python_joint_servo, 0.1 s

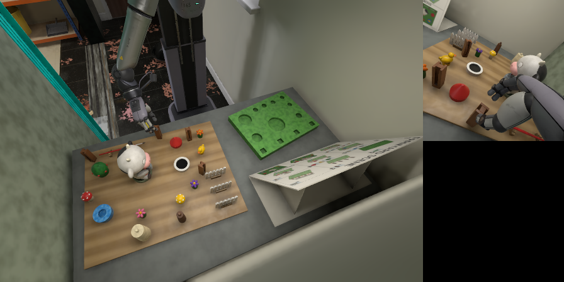R joints 114 0 -35 99 -57 48 83, 531 -303 104, 9 31 -95, 96 -26 0, 36, tips 13 15 104, 20 64 105, 5 64 105, -8 34 55. Torso joints 826. Base. Camera 1034 -270 702, -50 20 -84, 37 93 1
arm.servo_j([1.993, -0.005, -0.613, 1.728, -1.002, 0.831, 1.443])
arm.gripper.move(0.036)
arm.move_thumb(0.013, 0.015, 0.104)
arm.move_index(0.020, 0.064, 0.105)
arm.move_middle(0.005, 0.064, 0.105)
arm.move_ring(-0.008, 0.034, 0.055)
torso.move(0.826)
base.move(0.000, 0.000, 0.000)

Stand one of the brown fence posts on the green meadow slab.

arm.servo_j([1.980, -0.004, -0.608, 1.722, -0.990, 0.824, 1.441])
arm.move_ring(-0.008, 0.034, 0.056)
